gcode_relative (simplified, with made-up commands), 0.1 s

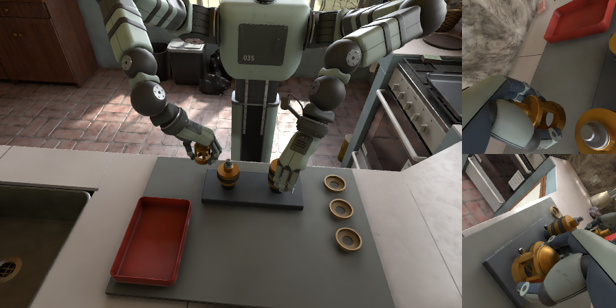R 490 -137 121, 0 0 -100, -14 99 0, 33, tips 12 17 104, 17 65 105, 3 62 105, -10 58 102. L 562 66 135, 0 0 -100, -86 50 0, 35, tips 13 -17 104, 18 -65 105, 3 -64 105, -11 -59 102. Base. Camera 994 -29 610, -73 -5 -69, -8 100 1

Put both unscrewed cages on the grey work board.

T1 G91 G1 X-2.5 Y-7.9 Z-9.2 A0.2 B-0.1 C-3.7 S18.8
T2 G91 G1 X6.6 Y0.8 Z-10.0 A0.0 B-0.3 C-4.1 S19.7
